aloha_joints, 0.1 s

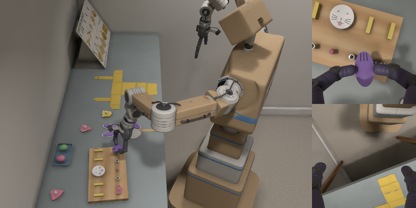R joints 142 29 -105 126 -71 41 99, 288 -192 266, 0 0 -100, 0 100 0, 126, tips 0 -74 146, 0 74 147. L joints 109 60 -117 101 -76 -15 -89, 419 491 82, 22 27 -94, 77 -64 0, 25, tips 0 22 131, 0 -20 131. Torso joints 469. Base. Camera -147 1374 1327, 29 -67 -68, -90 -43 4
[1.897, 1.048, -2.044, 1.770, -1.332, -0.255, -1.561, 0.20, 0.000, 0.022, 0.131, 0.000, -0.020, 0.131, 2.480, 0.499, -1.833, 2.198, -1.241, 0.721, 1.720, 1.00, 0.000, -0.074, 0.146, 0.000, 0.074, 0.147, 0.469, 0.000, 0.000, 0.000]

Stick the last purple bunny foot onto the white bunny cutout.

[1.945, 0.860, -2.142, 1.840, -1.327, -0.196, -1.228, 0.08, 0.000, 0.016, 0.128, 0.000, -0.011, 0.127, 2.480, 0.499, -1.832, 2.199, -1.241, 0.720, 1.721, 1.00, 0.000, -0.074, 0.146, 0.000, 0.074, 0.147, 0.469, 0.000, 0.000, 0.000]
